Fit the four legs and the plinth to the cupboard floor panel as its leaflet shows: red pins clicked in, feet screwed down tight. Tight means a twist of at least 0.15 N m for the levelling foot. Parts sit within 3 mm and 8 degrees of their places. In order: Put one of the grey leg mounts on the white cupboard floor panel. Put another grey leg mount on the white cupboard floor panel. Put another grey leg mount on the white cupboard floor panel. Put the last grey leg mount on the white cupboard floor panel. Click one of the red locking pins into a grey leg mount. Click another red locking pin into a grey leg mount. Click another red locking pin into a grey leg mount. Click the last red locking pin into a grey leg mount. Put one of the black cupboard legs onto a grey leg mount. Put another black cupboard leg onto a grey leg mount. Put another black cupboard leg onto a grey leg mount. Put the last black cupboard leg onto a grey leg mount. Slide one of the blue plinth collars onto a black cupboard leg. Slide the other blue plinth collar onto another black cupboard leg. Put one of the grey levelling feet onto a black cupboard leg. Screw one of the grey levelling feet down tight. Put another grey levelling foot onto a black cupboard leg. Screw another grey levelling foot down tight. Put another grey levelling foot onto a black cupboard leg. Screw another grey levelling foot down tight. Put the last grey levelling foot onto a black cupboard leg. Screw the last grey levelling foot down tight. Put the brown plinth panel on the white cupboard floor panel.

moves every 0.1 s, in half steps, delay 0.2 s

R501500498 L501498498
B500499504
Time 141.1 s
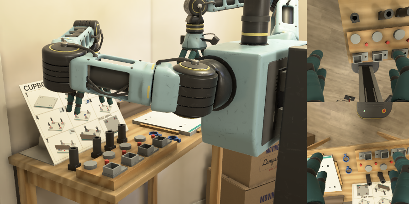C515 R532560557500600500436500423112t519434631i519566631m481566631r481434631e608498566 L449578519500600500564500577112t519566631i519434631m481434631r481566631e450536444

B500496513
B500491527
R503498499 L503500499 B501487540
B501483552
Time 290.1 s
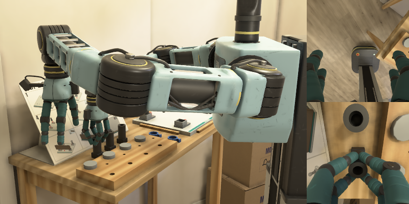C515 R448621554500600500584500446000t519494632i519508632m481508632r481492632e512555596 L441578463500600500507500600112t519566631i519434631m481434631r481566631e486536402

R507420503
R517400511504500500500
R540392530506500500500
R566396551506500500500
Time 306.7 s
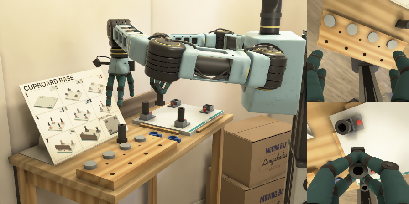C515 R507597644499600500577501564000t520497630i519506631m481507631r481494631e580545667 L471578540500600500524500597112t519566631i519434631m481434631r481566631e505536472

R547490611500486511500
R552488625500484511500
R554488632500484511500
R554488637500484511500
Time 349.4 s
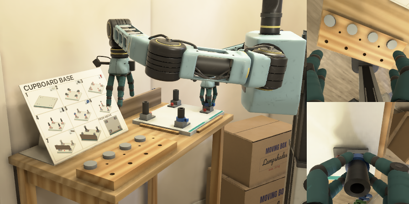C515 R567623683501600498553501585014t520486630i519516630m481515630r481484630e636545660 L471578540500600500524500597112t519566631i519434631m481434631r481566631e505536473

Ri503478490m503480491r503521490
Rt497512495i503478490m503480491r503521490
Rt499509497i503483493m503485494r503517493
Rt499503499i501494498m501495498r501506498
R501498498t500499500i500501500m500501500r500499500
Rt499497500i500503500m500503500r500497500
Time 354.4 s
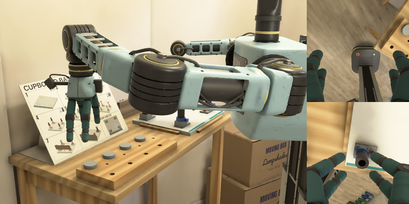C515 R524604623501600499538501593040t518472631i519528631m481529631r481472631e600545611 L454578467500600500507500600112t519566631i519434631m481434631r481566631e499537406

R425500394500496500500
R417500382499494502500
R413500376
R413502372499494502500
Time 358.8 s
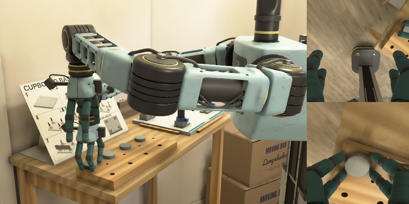C515 R448626518500600500523500597040t518472631i519528631m481529631r481472631e506557566 L454578466500600500507500600112t519566631i519434631m481434631r481566631e499536406

Rt500506500i500495500m500495500r500505500
Rt500506500i500494500m500495500r500505500
Rm500495500
Rt500500499i500495500m500495500r500505500
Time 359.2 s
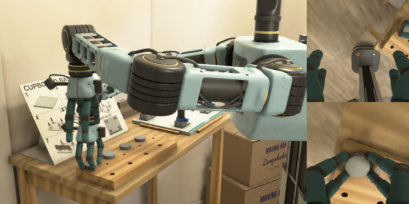C515 R448626518500600500523500597029t518478631i519523631m481524631r481478631e506557566 L454578466500600500507500600112t519566631i519434631m481434631r481566631e499536406

R502500501t500504498i500495498m500495498r500505498
Rt500509497i500487496m500488496r500512496
Rt500511497i500486495m500486495r500514495
R502494501
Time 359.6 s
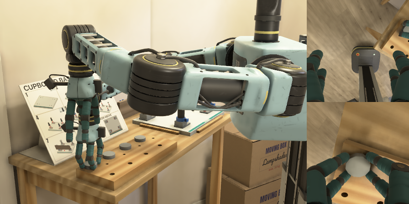C515 R447626518500600500523500597025t518479631i519521631m481521631r481480631e506557566 L454578466500600500507500600112t519566631i519434631m481434631r481566631e499536406

R502474501
R503448503500498500500
R508418514500494500500
R514402529500488500500i500485494m500486495r500513495
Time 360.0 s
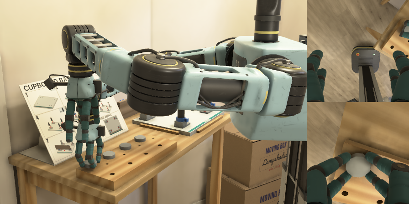C515 R447624518500600500523500597023t519481630i519520631m481520631r481481631e506557566 L454578466500600500507500600112t519566631i519434631m481434631r481566631e499536406

R524406565500482500500t500510497i500483494m500484494r500515494e520452566
R536422600500478500500t500511496i500482493m500482493r500517493
R546444630501476498500t500512496i500481493m500482493r500518493
R552460642501474498500
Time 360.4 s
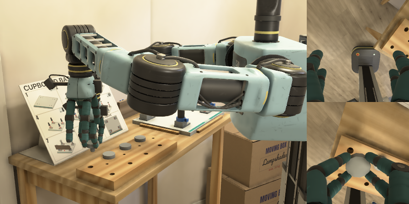C515 R450609525499600500516500599022t519481630i519520631m481520631r481481631e507549573 L454578466500600500507500600112t519566631i519434631m481434631r481566631e499536406

R552472647501474498500i500481492m500482493
R552478647501474498500
R552480647501476496500
R552480647501476496500
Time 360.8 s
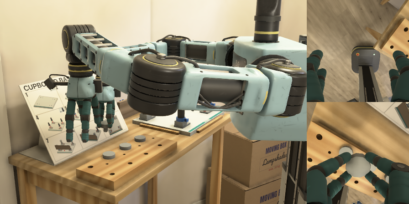C515 R458602549498600500500500600021t519482630i519519631m481520630r481481630e519545593 L454578467500600500507500600112t519566631i519434631m481434631r481566631e499537406

R552480647501476498500
R552480647501474498500
R552480647501474498500
R552480647501474498500
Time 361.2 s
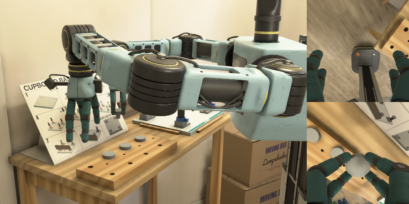C515 R467598575499600500486500599021t519482630i519519631m481520630r481481630e535545607 L454578467500600500507500600112t519566631i519434631m481434631r481566631e499537406

R552480647501476498500
R551480646503476499500
R551480644503476499500
R553480645503474499500
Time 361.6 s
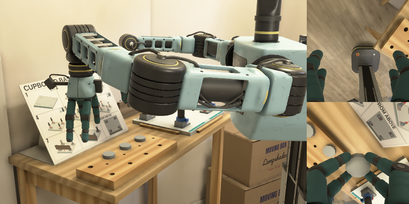C515 R475595601499600499471501596021t519482630i519519631m481520630r481481630e550544614 L454578467500600500507500600112t519566631i519434631m481434631r481566631e499537406

R553482645503474499500
R553484645503476499500
R550494637502476501500
R545506627502478501500
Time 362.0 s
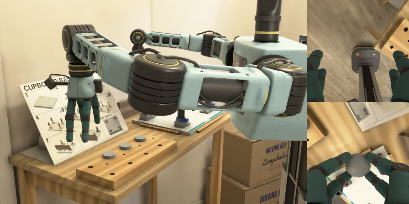C515 R484592627500600499456500590021t519482630i519519631m481520630r481481630e559544616 L454578467500600500507500600112t519566631i519434631m481434631r481566631e499537406

R537530603503480499500
R529546575503484499500
R518556541503488499500
R510552519
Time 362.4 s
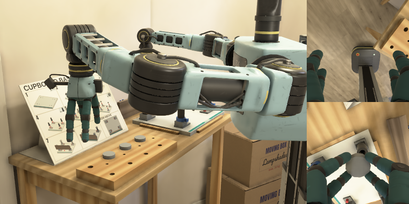C515 R491594648500600499445501583021t519482630i519519631m481520630r481481630e561544616 L454578467500600500507500600112t519566631i519434631m481434631r481566631e499537406

R505534504
hold
Rt499509497i501484494m501485495r501515494
Rt499507498i501487495m501488496r501512495
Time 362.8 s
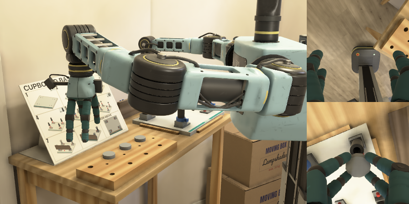C515 R493602652500600500442501581021t519482630i519519631m481520630r481481630e561546616 L454578467500600500507500600112t519566631i519434631m481434631r481566631e499537406

Ri501487495m501488496r501512496
Ri501487495m501488496r501513496
Ri501487496m501488496r501513496
R501498496i501487496m501488496r501513496
R502498494i501487495m501488496r501513495
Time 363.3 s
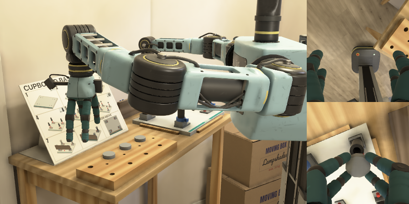C515 R493602652500600500442500581022t519481631i519519631m481520630r481481631e561546616 L454578467500600500507500600112t519566631i519434631m481434631r481566631e499537406

Ri501487495m501488496r501513495
Ri501487495m501488496r501513495
Ri501487495m501488496r501513495
Ri501487496m501487496r501513496
Ri501487496m501487496r501513496
R500496496i501487496m501487496r501513496
R497496492i501487495m501487496r501513495
R494496489i501487495m501487496r501513495
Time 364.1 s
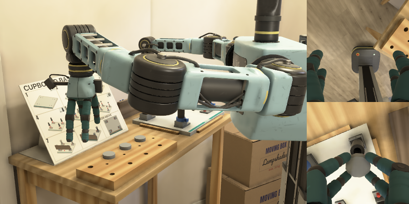C515 R493603652500600500442500581022t519481631i519520631m481520631r481481631e561546616 L454578467500600500507500600112t519566631i519434631m481434631r481566631e499537406

R492498488i501487495m501487496r501513495
R492498488i501487496m501487496r501513496
R494500489i501487496m501487496r501513496
R495502492i501487496m501487496r501513496
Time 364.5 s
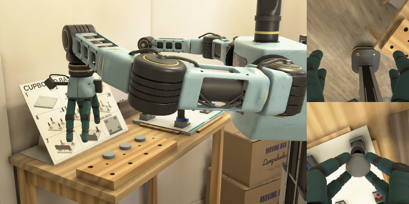C515 R491602651500600500442500581022t519481631i519520631m481520631r481481631e560546616 L454578467500600500507500600112t519566631i519434631m481434631r481566631e499537406

R497504492t499507498i501487495m501487496r501513495
R498504495i502486495m502487496r502513495
R501508496i502487495m502487496r502513495
R503510499i502487496m502487496r502513496
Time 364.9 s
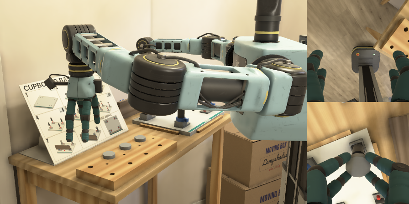C515 R490603650500600500442500581022t519481631i519520631m481520631r481481631e559546616 L454578467500600500507500600112t519566631i519434631m481434631r481566631e499537406

R503512499i502487496m502487496r502513496
R503512497i502487496m502487496r502513496
R501512496i502487495m502487496r502513495
R501508496i502487495m502487496r502513495
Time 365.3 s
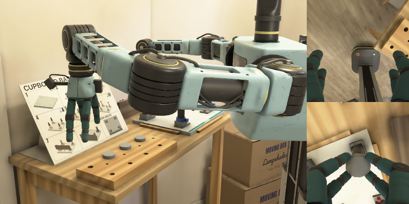C515 R490605650500600500442500581022t518481631i519520631m481520631r481481631e559547616 L454578467500600500507500600112t519566631i519434631m481434631r481566631e499537406

Ri502487495m502487496r502513495
Ri502487495m502487496r502513495
Ri502487496m502487496r502513496
Ri502487496m502487496r502513496
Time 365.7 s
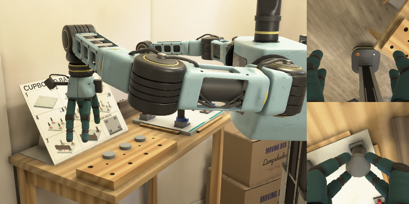C515 R490607649500600500442500581022t518481631i519520631m481520631r481481631e559547616 L454578467500600500507500600112t519566631i519434631m481434631r481566631e499537406

Ri502487496m502487496r502513496
R503498499500526500500i502487495m502487496r502513495
R503498499500570500500i502487495m502487496r502513495
R503498497500608500500i502487495m502487496r502513495
R501498496502624501500t500508498i502486495m502486495r502514495
R501498496502628501500t500509497i502484494m502484494r502516494
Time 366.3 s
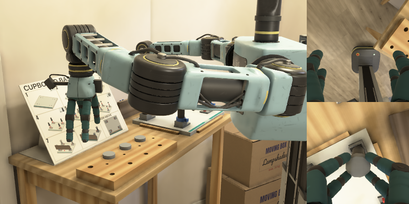C515 R490607650500600500455500589022t518481631i519520631m481520631r481481631e559547616 L454578467500600500507500600112t519566631i519434631m481434631r481566631e499537406

R501498496500628500500t500510497i502482493m502482493r502518493
R503498499499630502500t499511496i502481492m502481493r502519492
R503498499500630500500i502481492m502482493r502519492
R503498497500630500500i502481493m502482493r502519492
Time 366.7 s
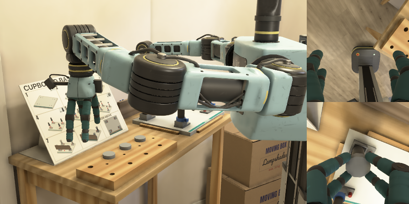C515 R490607649500600500530500595022t519481631i519519631m481520630r481481631e559547616 L454578467500600500507500600112t519566631i519434631m481434631r481566631e499537406

R501498496500630500500i502482493m502482493r502518492
R501498496500630500500i502482493m502482493r502518493
R503498497500628500500i502481493m502482493r502518493
R503498497500628500500i502481493m502482493r502518493
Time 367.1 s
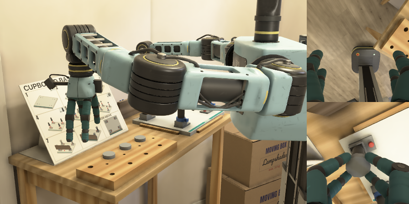C515 R490607650500600500589500545021t518482630i519519630m481520630r481481630e559547616 L454578467500600500507500600112t519566631i519434631m481434631r481566631e499537406

R503498497500630500500i502481493m502482493r502518493
R501498496500630500500i502481493m502482493r502518493
R501498496500630500500i502481493m502482493r502518493e492496499 Le500500504
R501498496500630500500i502481493m502482493r502518493
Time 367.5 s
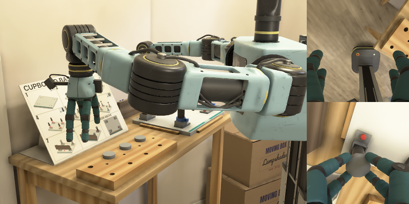C515 R490607650499600500595501468021t518482630i519519630m481520630r481481630e560548616 L454578467500600500507500600112t519566631i519434631m481434631r481566631e499537406

R503498497498630499500i502481493m502482493r502518493
R503498497498630499500i502481493m502482493r502518493
R501498496498628499500i502481493m502482493r502518493
R501498496500628500500i502481493m502482493r502518493
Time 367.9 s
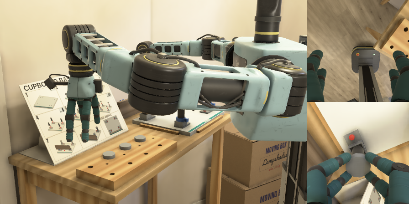C515 R490607650500600500543501410021t518482630i519519630m481520630r481481630e559547616 L454578467500600500507500600112t519566631i519434631m481434631r481566631e499536406

R501498496500630500500i502481493m502482493r502518493
R503498497500630500500i502481493m502482493r502518493
R503498499497630501500i502481493m502482493r502518493
R501498498497630501500i502481492m502482493r502518492
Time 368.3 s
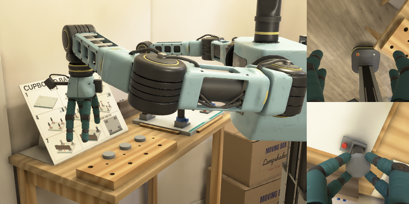C515 R490607650500600500467500406021t518482630i519519631m481520630r481481630e559547616 L454578467500600500507500600112t519566631i519434631m481434631r481566631e499536406

R501498498499628502500i502481492m502482493r502518492
R501498496500602500500i502481492m502482493r502518492
R503498497500558500500i502481493m502482493r502518493
Ri502481492m502482493r502518493
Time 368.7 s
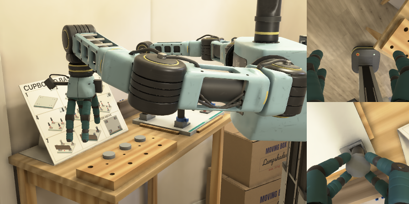C515 R490608650500600500409500458021t518482630i519519631m481520630r481481630e559548616 L454578467500600500507500600112t519566631i519434631m481434631r481566631e499536406

Rt500508498i502484494m502484495r502515495
Rt500506499i502487496m502487496r502512496
Ri502488496m502488496r502512496
Rt500503499i501494498m501494498r501506498
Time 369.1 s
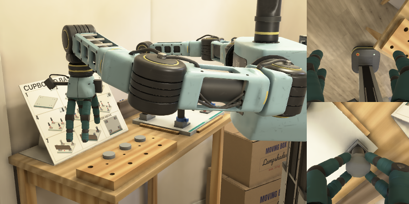C515 R490608650500600500402500482022t519481631i519519631m481520630r481481630e559548616 L454578467500600500507500600112t519566631i519434631m481434631r481566631e499536406

Rt500500499i500500499m500501500r500500499
R501498496502494501500t500498500i500502500m500502500r500498500
R501498496502488501500t500496500i500504500m500504500r500496500
R501498496500460500500t499493500i500506500m500506500r500494500
R503498499500418500500t499493500i500507500m500507500r500493500
R503498499500384500500i500504500m500504500
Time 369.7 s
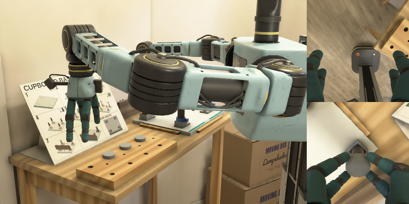C515 R490608649500600500402500479027t519479631i519522631m481522631r481479630e559548616 L454578467500600500507500600112t519566631i519434631m481434631r481566631e499536406

R503498499500368500500t500499500m500501500r500498500e496496500
R501498496500364500500
R501498496500362500500
R501498496502362501500
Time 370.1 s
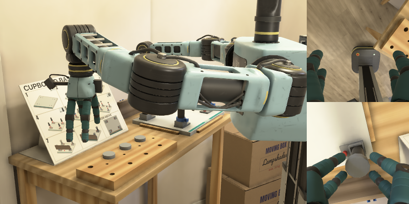C515 R490608650500600500431500428039t518472631i519527631m481528631r481472630e559548616 L454578467500600500507500600112t519566631i519434631m481434631r481566631e499536406

R503498499502362501500
R503498499500362500500
R503498499500362500500
R501498496500362500500
